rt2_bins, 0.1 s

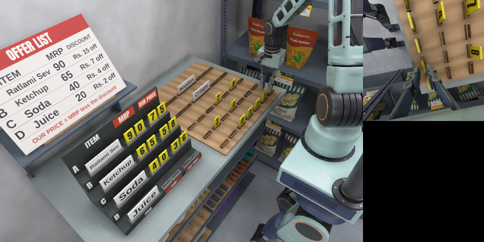R 366 -271 98, -1 0 -100, 100 2 -1, 20. Base. Camera -25 639 847, 52 -48 -70, -75 -66 -10

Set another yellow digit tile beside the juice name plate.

0 129 128 126 128 128 128 218 128 128 128
